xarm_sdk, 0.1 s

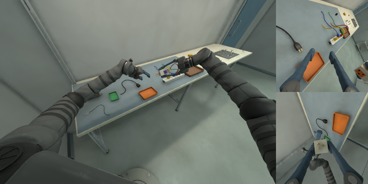R 700 0 236, 5 83 -55, -42 -48 -77, 38. L 733 131 154, 66 -39 -64, 0 -86 51, 56. Camera 100 21 589, 70 19 -69, 26 -97 0
right.set_servo_cartesian([700.3, 0.3, 236.0, -125.9, 19.1, -16.9])
right.set_gripper_position(263)
left.set_servo_cartesian([732.9, 130.6, 154.3, 141.5, -34.6, 24.2])
left.set_gripper_position(383)

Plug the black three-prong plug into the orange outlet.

right.set_servo_cartesian([700.3, 0.2, 236.1, -125.8, 19.0, -16.9])
right.set_gripper_position(190)
left.set_servo_cartesian([742.6, 143.8, 137.3, 149.7, -32.5, 29.2])
